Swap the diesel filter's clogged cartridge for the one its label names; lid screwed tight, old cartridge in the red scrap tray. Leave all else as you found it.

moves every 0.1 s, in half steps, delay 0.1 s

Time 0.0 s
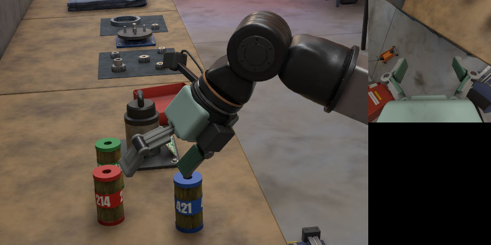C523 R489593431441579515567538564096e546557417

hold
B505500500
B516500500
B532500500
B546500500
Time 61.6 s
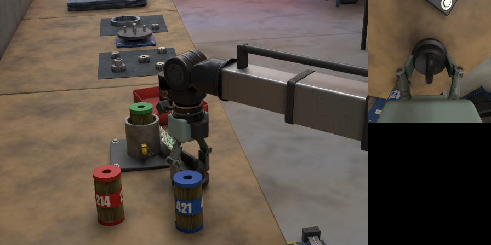C523 R501650538500600500578500562066e520594523

R497418505
R490392513
R482376525
R469374544500502500500
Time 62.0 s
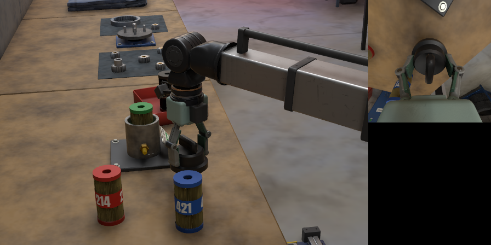C523 R500639539500600500578500562066e520584523

R455382562
R440404582500504500500
R429426596
R421452608500504500500
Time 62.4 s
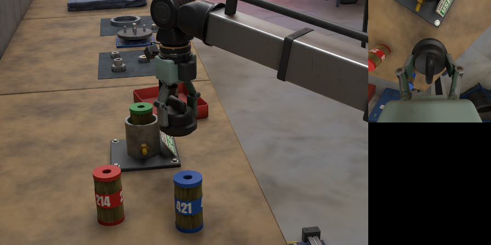C523 R494620548500600500579500561066e513567532

R417474614500504500500
R423490609500504500500
R432500597
R447504574
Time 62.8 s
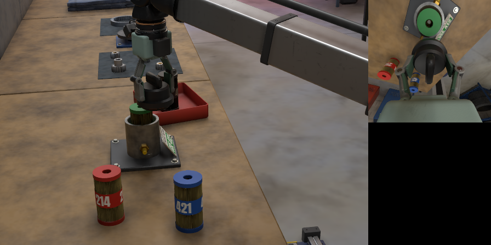C523 R481614565500600500580500560066e500561549

R464506550
R479504528
hold
hold
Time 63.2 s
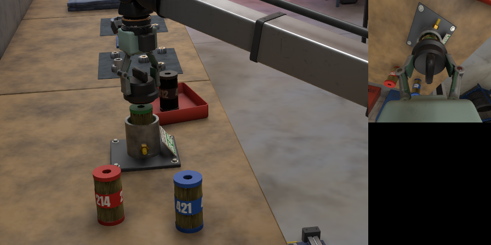C523 R474615575500600500581500559066e492562559

R501500502500502500500
hold
hold
R500498500
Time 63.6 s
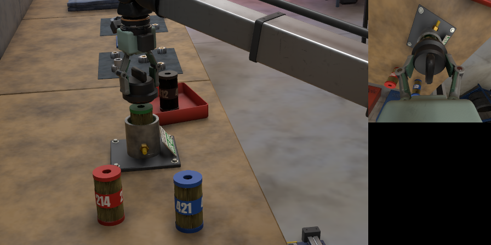C523 R473615576500600500581500559066e492562560

R500504500
R499514498
R499532498
R499548498
R500554500
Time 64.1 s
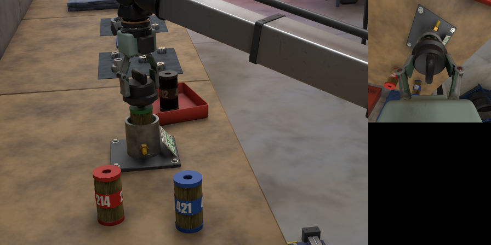C523 R473617576500600500581500559066e492564559

R500550500
R500540500
R500528500
R500520500500508500500
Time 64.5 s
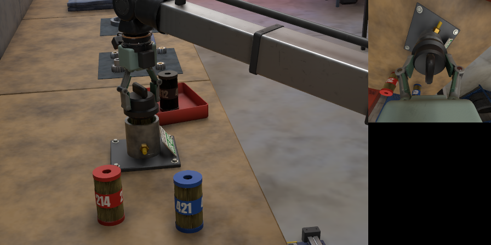C523 R473625576500600500581500559066e492571559

R500512500500522500500
R500504500500544500500
R500502500500568500500
R500502500500594500500
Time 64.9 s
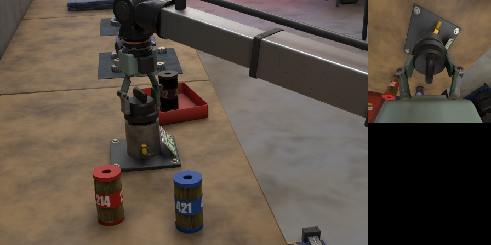C523 R473627576500600500587500550066e492573559

R500502500500618500500
R500502500500634500500
R500502500500644500500
R500502500500648500500
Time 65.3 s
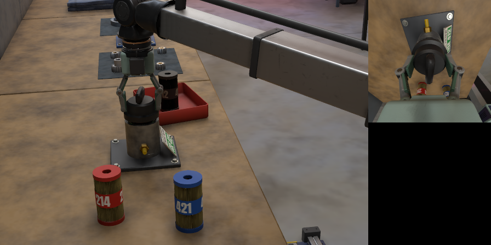C523 R473627576500600500600500493066e492573559

R500502500500648500500
R500502500500648500500
R500502500500648500500
R500502500500650500500
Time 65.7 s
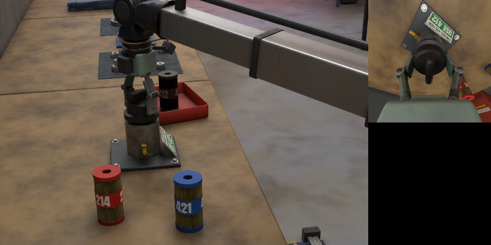C523 R473627576500600500563500422066e492573559

R500502500500650500500
R500502500500650500500
R500502500500648500500
R502502499500648500500
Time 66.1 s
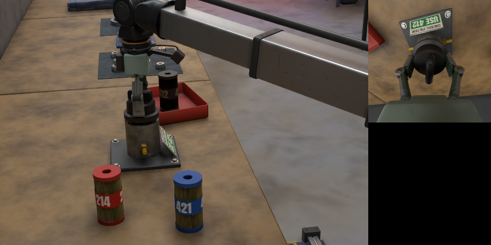C523 R473627576500600500484500401066e492573559

R502502499500648500500
R502502499500648500500
R502502499500650500500
R502502499500650500500
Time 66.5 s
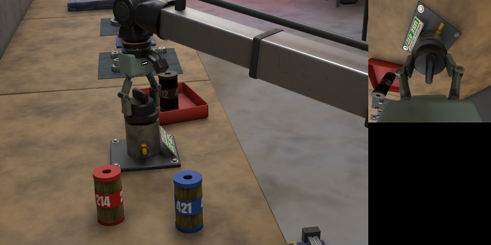C523 R473627576500600500416500445066e492573559

R500502500500650500500
R500502500500648500500
R500502500500648500500
R500502500500648500500
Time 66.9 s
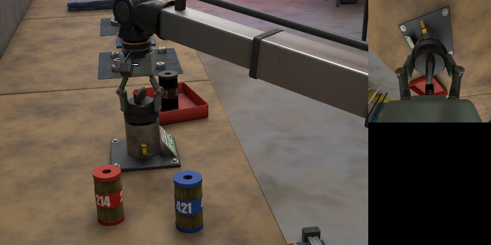C523 R473628576500600500403500525066e492574559

R500502500500648500500
R500502500500648500500
R500502500500650500500
R500502500500650500500
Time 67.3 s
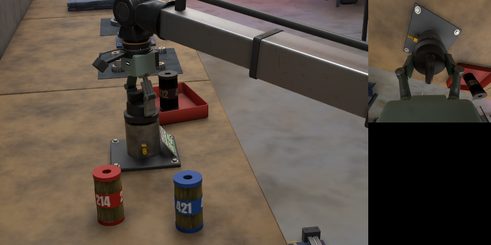C523 R473628576500600500453500588066e492574559

R500502500500650500500
R500502500500624500500
R500502500500580500500
hold
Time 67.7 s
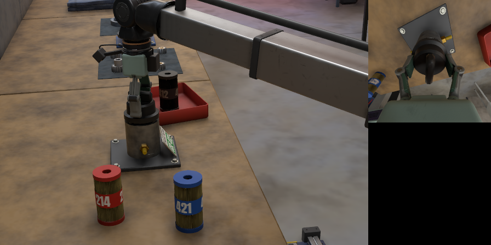C523 R473628576500600500532500595066e492574559

hold
hold
hold
R500502500500498500514
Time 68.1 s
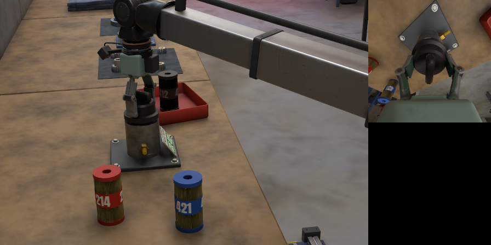C523 R473628576500600500547500588066e492574559

R500502500500488500500
R500502500500446500500
R500500500500400500500
R500498500500364500500
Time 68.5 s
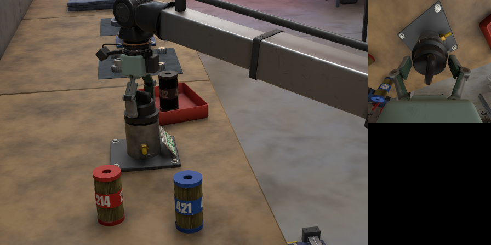C523 R473628576500600500533500594080e492574559

R500498500500350500500
R500500500500344500500
R500500500500342500500
R500500500500342500500
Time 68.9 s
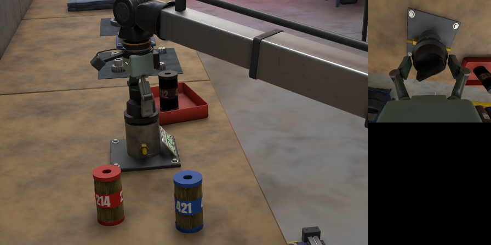C523 R473628576500600500453500588080e492574559

R500500500500342500500
R500498500500342500500
R500498500500342500500
R500500500500342500500
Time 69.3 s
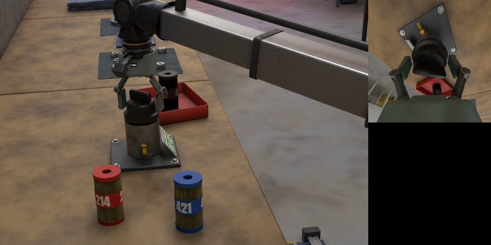C523 R473628576500600500402500519080e492574559

R500500500500340500500
R500500500500340500500
R500500500500342500500
R500500500500342500500
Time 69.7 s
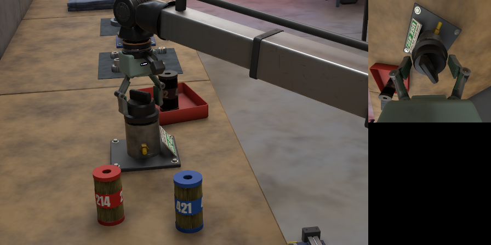C523 R473628576500600500417500445080e492574559

R500500500500342500500
R500500500500342500500
R500500500500342500500
R500500500500342500500
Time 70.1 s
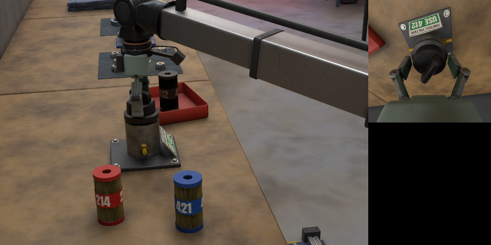C523 R473628576500600500501500400080e492574559

R500500500502348499500
R500500500502388499500
R500500500500434500460
R500500500500470500460
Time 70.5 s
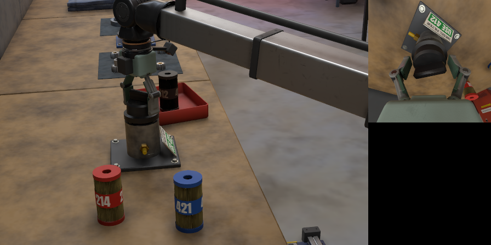C523 R473628576500600500570500429080e492574559

R500500500500486500460
R500500500500496500460
R500502500500510500460
R500502500500554500490
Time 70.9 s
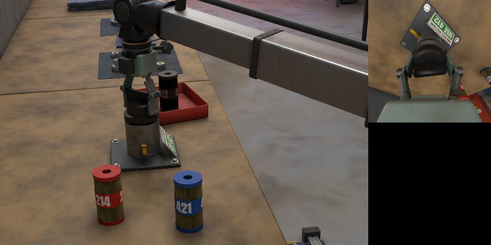C523 R473628576500600500576500435066e492574559

R500502500500600500490
R500502500500636500490
R500502500500652500500
R500502500500658500500
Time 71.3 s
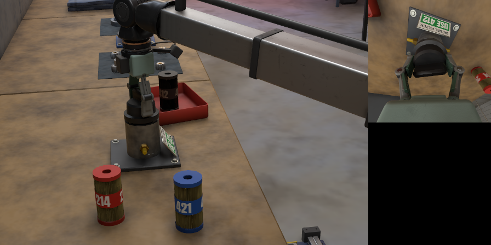C523 R473628576500600500532500405066e492574559

R500502500500660500500
R500502500500660500500
R500502500500660500500
R500502500500660500500
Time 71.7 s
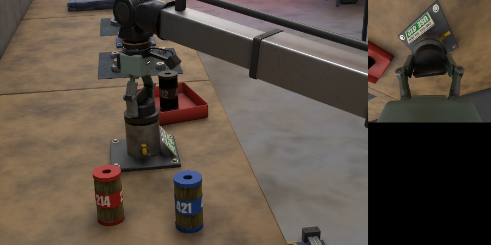C523 R473628576500600500446500416066e492574559

R500502500500660500500
R500502500500660500500
R500502500500660500500
R500502500500660500500
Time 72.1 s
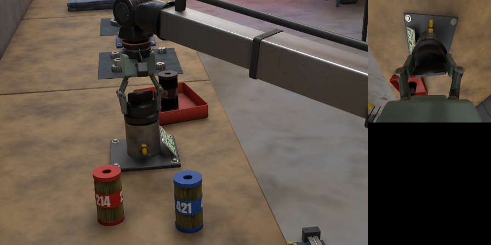C523 R473628576500600500401500489066e492574559

R500502500500660500500
R500502500500660500500
R500502500500660500500
R500502500500660500500
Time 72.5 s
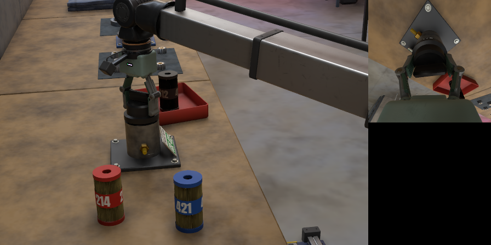C523 R473628576500600500429500571066e492574559

R500502500500660500500
R500502500500660500500
R502502499500652500500
R502502499500612500500
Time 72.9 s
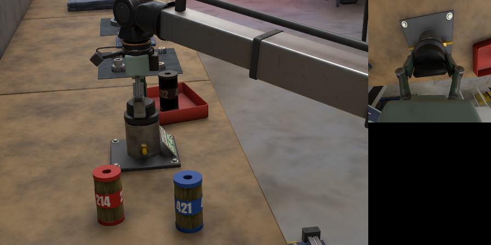C523 R473628576500600500511500599066e492574559

hold
hold
hold
hold
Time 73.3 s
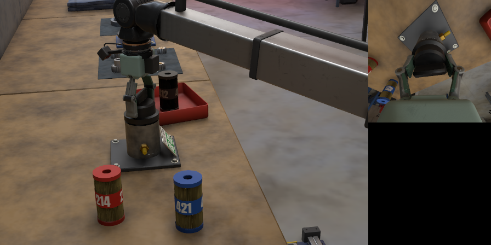C523 R473628576500600500547500588066e492574559

hold
R502500499500498500514
R502500499500488500500
R502500499500446500500
R500500500500400500500
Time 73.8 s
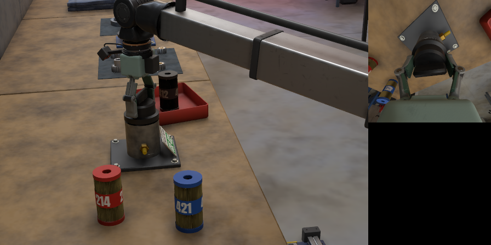C523 R473628576500600500544500590075e492574559

R498500501500364500500
R498500501500348500500
R500500500500344500500
R500500500500342500500
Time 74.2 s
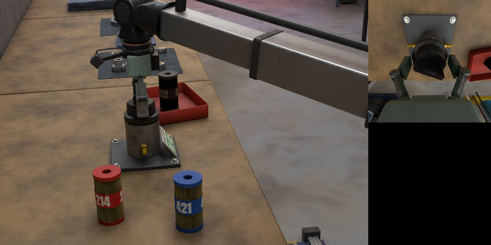C523 R473628576500600500473500596080e492574559

R500500500500342500500
R500500500500342500500
R500500500500342500500
R500500500500342500500
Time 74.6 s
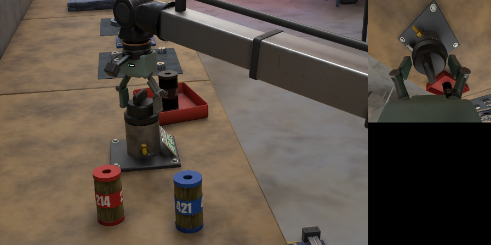C523 R473628576500600500409500540080e492574559

R500500500500342500500
R500500500500340500500
R500500500500340500500
R500500500500342500500
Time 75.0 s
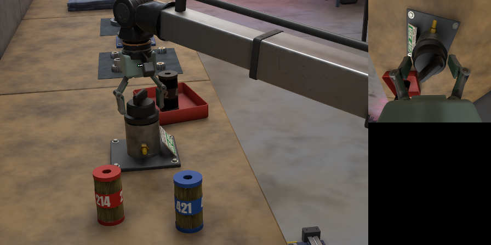C523 R473628576500600500411500454080e492574559

R500500500500342500500
R500500500500342500500
R500500500500342500500
R500500500500342500500
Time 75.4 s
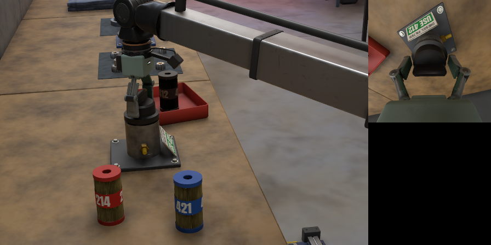C523 R473628576500600500479500402080e492574559

R500500500500342500500
R500500500500348500500
R500500500500388500500
R500500500500434500460
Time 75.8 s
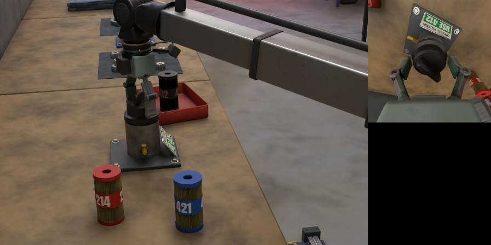C523 R473628576500600500561500421080e492574559

R500500500500470500460
R500500500500486500460
R500500500500496500460
R500502500500510500490
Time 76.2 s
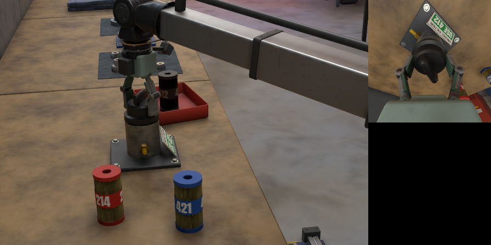C523 R473628576500600500576500435066e492574559

R500502500500554500490
R500502500500600500490
R500502500500636500500
R500502500500652500500
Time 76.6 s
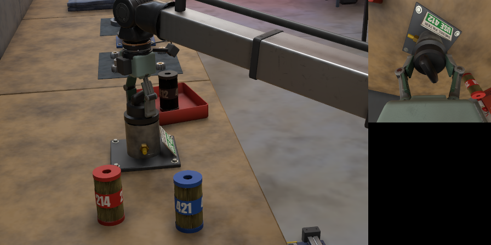C523 R473628576500600500551500414066e492574559

R500502500500658500500
R500502500500660500500
R500502500500660500500
R500502500500660500500
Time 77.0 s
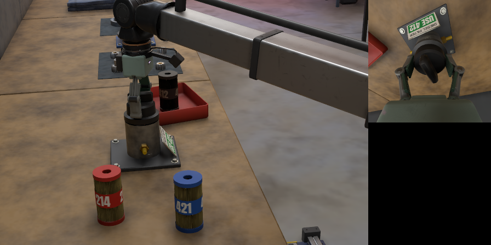C523 R473628576500600500466500406066e492574559

R500502500500660500500
R500502500500660500500
R500502500500660500500
R500502500500660500500
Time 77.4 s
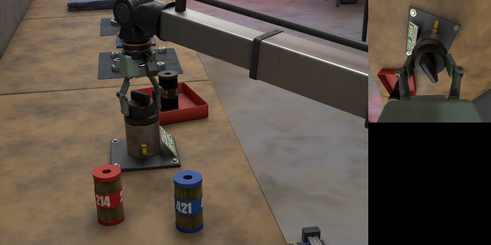C523 R473628576500600500405500467066e492574559

R500502500500660500500
R500502500500660500500
R500502500500660500500
R500502500500660500500
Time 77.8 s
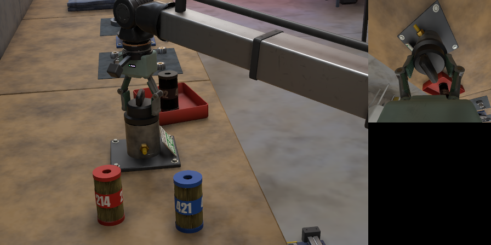C523 R473628576500600500415500553066e492574559

R500502500500660500500
R500502500500660500500
R500502500500660500500
R500502500500652500500
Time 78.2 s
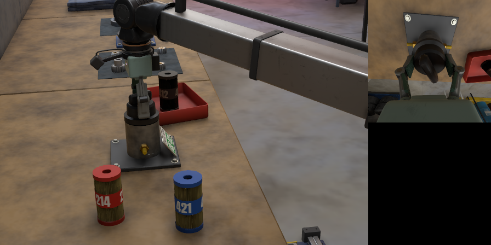C523 R473629576500600500489500599066e492574559

R500502500500612500500
hold
hold
R500502500500508500500
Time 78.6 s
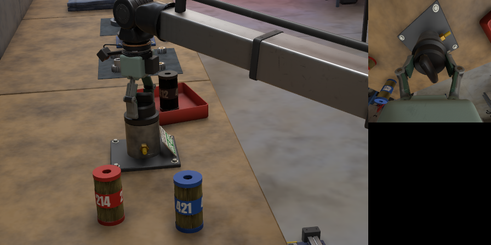C523 R473629576500600500545500589066e492575559

hold
hold
hold
R500500500500498500513
R500500500500488500500
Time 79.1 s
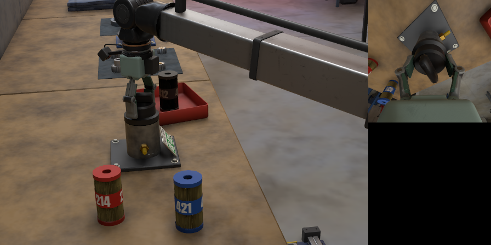C523 R473629576500600500547500588066e492575559

R500500500500450500500
R500500500500406500500
R500500500500374500500
R500500500500360500500
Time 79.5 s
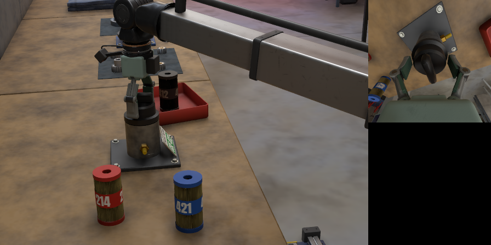C523 R473629576500600500527500596079e492575559

R500500500500354500500
R500500500500352500500
R500500500500352500500
R500500500500352500500
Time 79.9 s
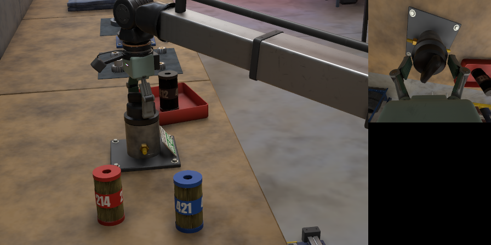C523 R473629576500600500450500586079e492575559

R500500500500352500500
R500500500500352500500
R500500500500352500500
R500500500500352500500
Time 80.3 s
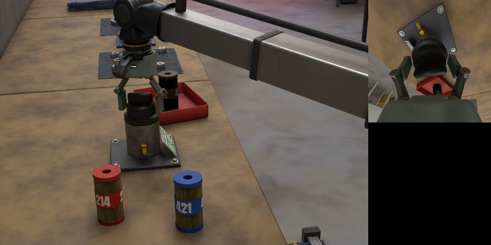C523 R473629576500600500402500521079e492575559

R500500500500352500500
R500500500500352500500
R500500500500354500500
R500500500502354499500
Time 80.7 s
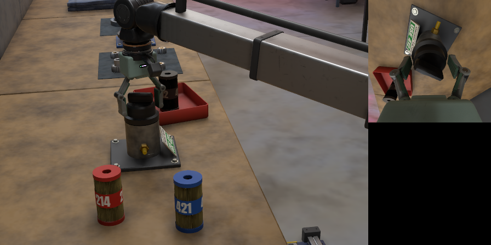C523 R473629576500600500418500442079e492575559

R500500500502352499500
R500500500500352500500
R500500500500352500500
R500500500500352500500
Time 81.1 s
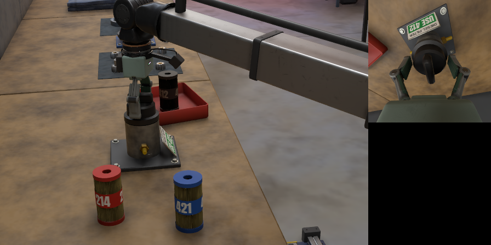C523 R473629576500600500487500401079e492575559

R500500500500352500500
R500500500500360500500
R500500500500396500500
R500500500500438500460
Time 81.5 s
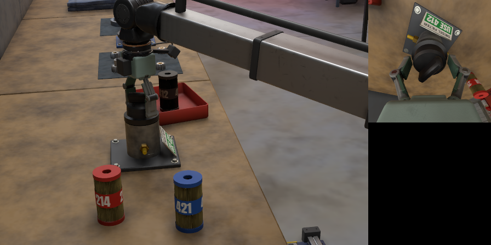C523 R473629576500600500564500423079e492575559

R500500500500470500460
R500500500500486500460
hold
R500500500500498500460
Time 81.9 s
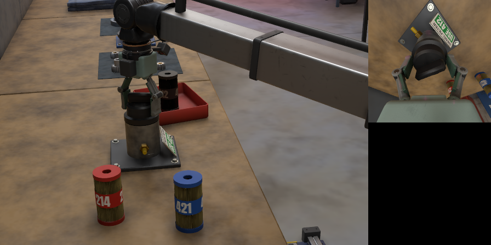C523 R473629576500600500583500444066e492575559

R500500500500500500490
R500500500500500500490
R500500500500500500490
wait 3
R500502500500524500500
R500502500500550500500
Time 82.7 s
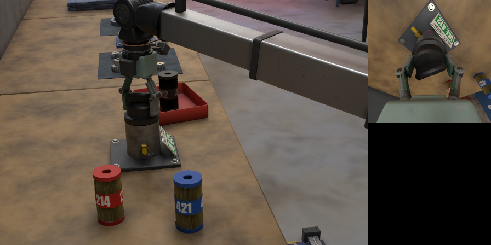C523 R473629576500600500583500444066e492574559

R500502500500590500500
R500502500500622500500
R500502500500642500500
R500502500500652500500
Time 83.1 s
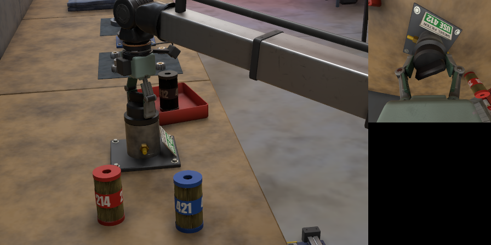C523 R473629576500600500546500411066e492575559

R500502500500654500500
R500502500500656500500
R500502500500656500500
R500502500500656500500
